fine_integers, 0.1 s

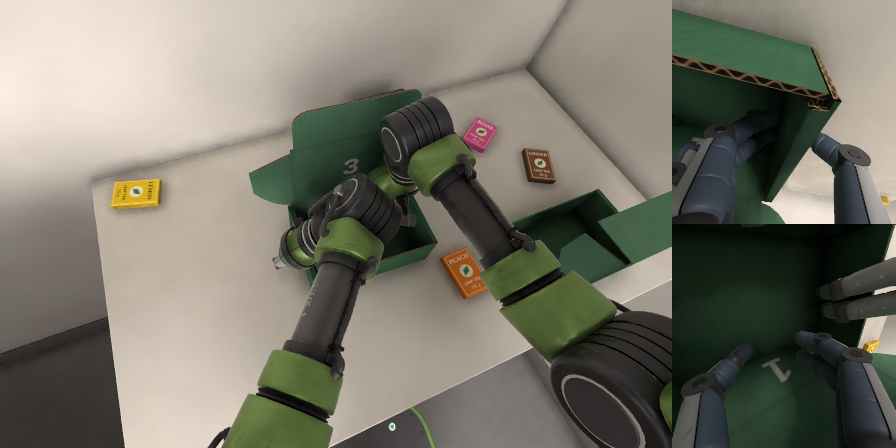R 545 -74 57, 7 52 -85, -7 86 51, 49, tips 0 -45 149, 12 21 147, -12 21 146. L 502 29 29, 31 -2 -95, -18 98 -8, 10, tips 0 16 143, 12 -9 143, -12 -12 144. Base. Camera 244 84 636, 44 -18 -88, -28 -96 6
54510,-7383,5716,-716,29403,8173,4857,0,-4479,14876,1152,2092,14658,-1151,2084,14642,50208,2925,2924,-2753,28131,-694,995,0,1610,14325,1152,-943,14304,-1151,-1246,14416,0,0,0

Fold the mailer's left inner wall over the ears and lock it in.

54358,-7378,5906,-732,29395,8187,2780,0,-2321,14572,1151,2028,14591,-1151,2064,14660,50082,2922,3107,-2765,28132,-706,1044,0,1590,14307,1151,-971,14292,-1152,-1265,14401,-20,17,7
